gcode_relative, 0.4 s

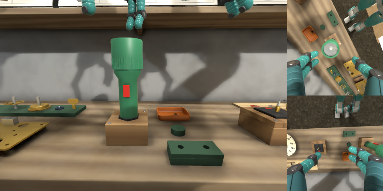R 401 -184 240, 0 2 -100, 1 100 2, 69, tips 0 -44 145, 12 42 146, -12 43 146. L 439 48 239, 0 1 -100, -82 57 0, 84, tips 0 51 145, 12 -50 146, -12 -50 146. Base. Head 0 14. Camera 188 -1 155, 97 0 -24, 0 -100 0

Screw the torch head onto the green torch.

T1 G91 G1 X0.0 Y0.0 Z0.0 A0.0 B0.0 C0.0 S69.5
T2 G91 G1 X-20.0 Y44.3 Z12.4 A-0.2 B0.0 C9.7 S85.3
